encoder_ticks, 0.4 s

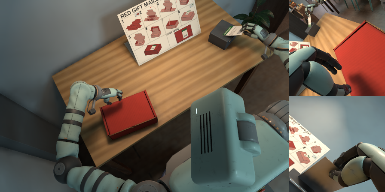R joints 0 56 16 71 -31 51 61, 495 -566 913, 82 25 -50, 48 14 86, 0, tips 13 38 102, 18 46 104, 3 47 104. L joints 69 56 -52 84 134 -87 -32, 532 163 920, 0 1 -100, 7 100 1, 33, tips 13 -16 104, 18 -62 105, 3 -62 105. Torso joints 217. Base. Camera 63 167 1811, 41 -13 -90, -53 -84 -12
2050,2684,2234,2853,1697,2629,2740,0,13,38,102,18,46,104,3,47,104,2838,2680,1453,3007,3570,1060,1684,33,13,-16,104,18,-62,105,3,-62,105,217,0,0,2048

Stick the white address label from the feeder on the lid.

2033,2696,2247,2874,1706,2620,2755,0,14,49,97,17,36,100,3,42,102,2839,2680,1453,3007,3570,1060,1684,33,13,-16,104,18,-62,105,4,-62,105,217,0,0,2048
